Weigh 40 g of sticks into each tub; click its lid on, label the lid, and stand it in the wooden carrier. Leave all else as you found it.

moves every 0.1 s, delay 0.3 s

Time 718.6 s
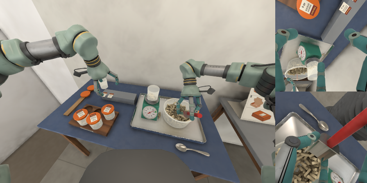C540 R569604323505575435400502494089t500489647i568541644m446542645e607544306 L457580352506596526429486569097t500556647i549472647m451472647e392533302 E500540

R502546518
R502538518498500501500
R501529518496500501500
R500523515499500501500
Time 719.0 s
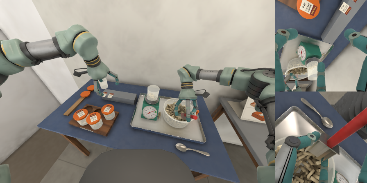C540 R570615327505575434400502494089t500489647i568541644m446542645e605549309 L457580352506596526429486569097t500556647i549472647m451472647e392533302 E500540

R500523511503500499500
R500521510507500499500
R501518511507500499500
R502511517
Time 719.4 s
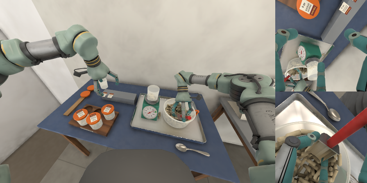C540 R570625333504573432400501494089t500489647i568541644m446542645e598556313 L457580352506596526429486569097t500556647i549472647m451472647e392533302 E500540

R503505521503500499500
R503500522505500499500
R503498519508500498500
R503497516511500498500
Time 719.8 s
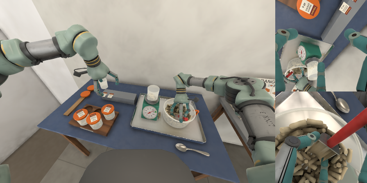C540 R570632338505578437400502495089t500489647i568541644m446542645e596560315 L456580352506596526429486569097t500556647i549472647m451472647e392533302 E500540

R503496514512500498500
R502494513511500498500
R502491513511500499500
R501489511511500498500
